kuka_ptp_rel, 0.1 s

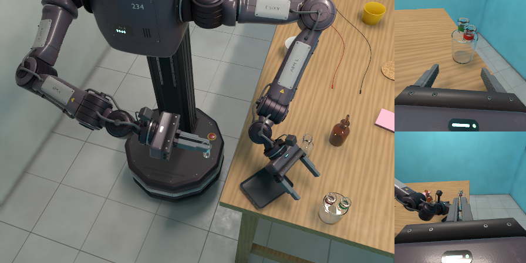R joints 70 3 -70 78 -31 12 -117, 479 310 291, -4 99 -16, 100 4 0, 6. L joints 86 99 -127 115 -1 -69 -58, 402 595 54, 43 77 -47, 87 -49 0, 92. Torso joints 684. Camera 922 446 1033, -53 -18 -83, -25 97 -5

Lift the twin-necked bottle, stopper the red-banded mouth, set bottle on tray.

R: PTP_REL {A1 -0.01, A2 0.03, A3 0.01, A4 0.06, A5 0.00, A6 -0.02, A7 0.01}
R: GRIP(0.0)
L: PTP_REL {A1 -0.19, A2 -1.23, A3 0.28, A4 -3.38, A5 -0.26, A6 3.10, A7 0.15}
